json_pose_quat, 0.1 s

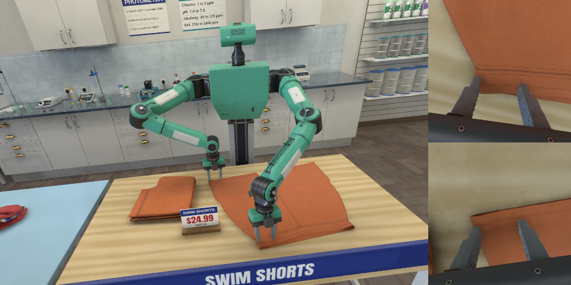R 384 -144 30, 1 -1 -100, -28 96 -1, 50. L 767 87 31, 13 3 -99, -28 96 0, 50. Base. Camera 1384 15 741, -89 -13 -44, -10 99 -8
{"right": {"position": [0.384, -0.144, 0.030], "rotation": [0.004, -0.140, 0.990, -0.004], "gripper": 0.050}, "left": {"position": [0.767, 0.087, 0.031], "rotation": [0.069, -0.139, 0.988, 0.008], "gripper": 0.050}, "base": [0.000, 0.000, 0.000]}

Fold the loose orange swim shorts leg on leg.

{"right": {"position": [0.383, -0.144, 0.027], "rotation": [0.005, -0.140, 0.990, -0.003]}, "left": {"position": [0.768, 0.088, 0.027], "rotation": [0.070, -0.139, 0.988, 0.008]}}
